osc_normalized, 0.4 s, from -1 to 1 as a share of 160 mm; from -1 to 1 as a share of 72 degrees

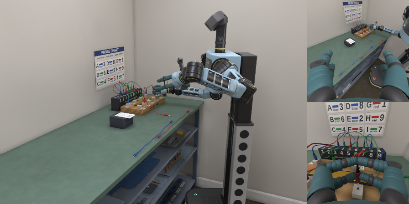R 477 -479 130, 96 -26 -5, -26 -96 0, 0, tips 19 -6 108, 19 6 108, -19 10 107, -19 -10 108. L 361 461 392, 31 -86 -40, -94 -34 0, 112, tips 19 66 131, 19 -66 131, -19 -66 131, -19 66 131. Base. Camera 443 1759 685, 1 -96 -28, -100 -1 0

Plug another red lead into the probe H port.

[0.006, 0.001, -0.039, 0.000, 0.000, 0.000, 1.00, 0.000, 0.000, 0.000, 0.000, 0.000, 0.000, 0.000, 0.000, 0.000, 0.000, 0.000, 0.000, 0.000, 0.000, 0.000, 0.000, 0.000, 0.000, -1.00, 0.000, 0.000, 0.000, 0.000, 0.000, 0.000, 0.000, 0.000, 0.000, 0.000, 0.000, 0.000, 0.000, 0.000, 0.000]
